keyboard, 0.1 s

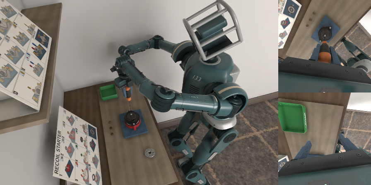R -163 868 1147, -1 100 0, 84 1 55, 92. L -137 747 832, -3 100 1, 78 2 62, 29. Base. Camera 1030, -6 67 74, 100 10 0

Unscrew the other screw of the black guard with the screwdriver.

L> d2 s6 e11 x28
